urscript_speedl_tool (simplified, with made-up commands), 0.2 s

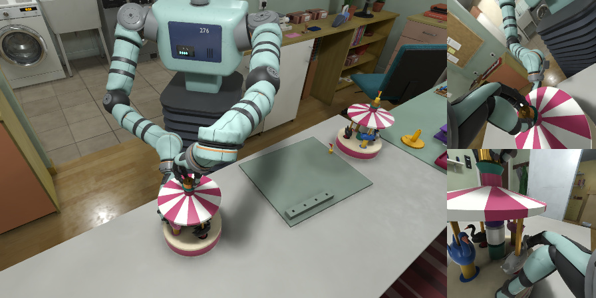R -113 656 485, 52 73 -43, -57 -8 -82, 81, tips 15 -11 103, 18 89 104, 4 91 105. L -74 493 449, 0 100 0, 81 0 -58, 20, tips 12 -23 104, 21 -55 105, 4 -55 105. Base. Camera 711, 2 65 76, 100 -2 0

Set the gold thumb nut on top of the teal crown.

right: speedl(in_tool([-0.001, 0.001, 0.004, 0.00, 0.00, 0.00]), a=5)
right: rq_move(22)
right: set_thumb([-0.002, 0.006, 0.000])
right: set_index([0.000, 0.000, 0.000])
right: set_middle([0.000, 0.000, 0.000])
left: speedl(in_tool([-0.002, 0.001, 0.001, 0.00, 0.00, -0.05]), a=5)
left: rq_move(237)
left: set_thumb([-0.008, 0.043, 0.015])
left: set_index([0.003, -0.031, 0.012])
left: set_middle([0.000, -0.016, 0.006])
set_base([0.000, 0.000, 0.00])
